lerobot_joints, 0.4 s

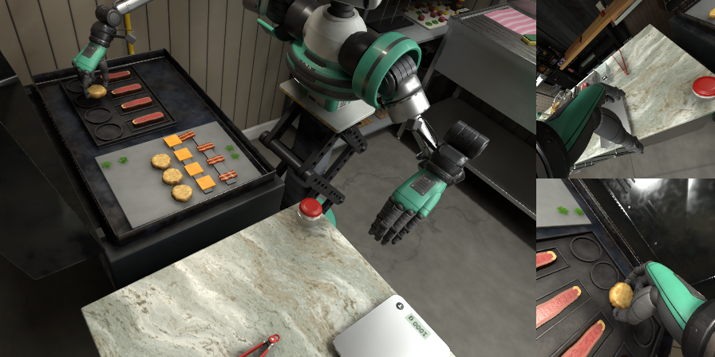R joints 101 67 -109 75 107 -43 -18, 589 -416 65, 0 0 -100, 94 34 0, 35, tips 15 12 124, 15 81 125, 6 44 66, -10 41 59, -22 41 54. L joints -7 48 58 122 68 -106 -5, 322 495 194, 0 0 -100, -100 0 0, 96, tips 15 12 123, 21 -106 124, 4 -106 125, -13 -107 122, -28 -104 102. Torso joints 300. Base. Camera 943 668 848, -52 -46 -72, -76 64 14
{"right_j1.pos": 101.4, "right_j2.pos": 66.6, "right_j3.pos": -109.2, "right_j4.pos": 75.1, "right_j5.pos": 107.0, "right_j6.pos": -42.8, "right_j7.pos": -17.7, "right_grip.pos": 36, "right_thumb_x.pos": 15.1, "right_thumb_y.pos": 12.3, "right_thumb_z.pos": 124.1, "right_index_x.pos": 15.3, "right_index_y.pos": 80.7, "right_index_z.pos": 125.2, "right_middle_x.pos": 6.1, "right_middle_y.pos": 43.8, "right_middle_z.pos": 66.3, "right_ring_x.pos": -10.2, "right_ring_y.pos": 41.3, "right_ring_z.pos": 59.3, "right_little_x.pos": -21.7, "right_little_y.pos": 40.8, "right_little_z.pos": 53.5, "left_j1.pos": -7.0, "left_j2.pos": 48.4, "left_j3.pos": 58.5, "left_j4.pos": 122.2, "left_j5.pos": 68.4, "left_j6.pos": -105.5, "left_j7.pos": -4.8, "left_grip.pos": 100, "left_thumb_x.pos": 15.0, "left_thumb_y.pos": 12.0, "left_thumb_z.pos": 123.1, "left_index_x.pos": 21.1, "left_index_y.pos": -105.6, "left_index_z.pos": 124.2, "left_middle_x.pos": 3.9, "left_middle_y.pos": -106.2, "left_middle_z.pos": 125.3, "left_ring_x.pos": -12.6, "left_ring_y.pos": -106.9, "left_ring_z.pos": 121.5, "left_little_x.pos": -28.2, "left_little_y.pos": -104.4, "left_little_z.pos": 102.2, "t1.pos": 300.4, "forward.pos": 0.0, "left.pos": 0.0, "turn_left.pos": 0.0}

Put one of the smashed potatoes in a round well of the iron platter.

{"right_j1.pos": 96.1, "right_j2.pos": 62.8, "right_j3.pos": -105.7, "right_j4.pos": 53.8, "right_j5.pos": 119.8, "right_j6.pos": -46.6, "right_j7.pos": -35.2, "right_grip.pos": 21, "right_thumb_x.pos": 14.8, "right_thumb_y.pos": 18.1, "right_thumb_z.pos": 124.4, "right_index_x.pos": 14.9, "right_index_y.pos": 75.6, "right_index_z.pos": 125.6, "right_middle_x.pos": 6.1, "right_middle_y.pos": 43.7, "right_middle_z.pos": 66.9, "right_ring_x.pos": -10.4, "right_ring_y.pos": 41.4, "right_ring_z.pos": 59.2, "right_little_x.pos": -21.3, "right_little_y.pos": 40.8, "right_little_z.pos": 53.3, "left_j1.pos": -7.1, "left_j2.pos": 48.4, "left_j3.pos": 58.5, "left_j4.pos": 122.2, "left_j5.pos": 68.4, "left_j6.pos": -105.5, "left_j7.pos": -4.8, "left_grip.pos": 100, "left_thumb_x.pos": 15.0, "left_thumb_y.pos": 11.9, "left_thumb_z.pos": 123.1, "left_index_x.pos": 21.1, "left_index_y.pos": -105.6, "left_index_z.pos": 124.2, "left_middle_x.pos": 3.9, "left_middle_y.pos": -106.2, "left_middle_z.pos": 125.3, "left_ring_x.pos": -12.6, "left_ring_y.pos": -106.9, "left_ring_z.pos": 121.5, "left_little_x.pos": -28.2, "left_little_y.pos": -104.4, "left_little_z.pos": 102.2, "t1.pos": 300.3, "forward.pos": 0.0, "left.pos": 0.0, "turn_left.pos": 0.0}
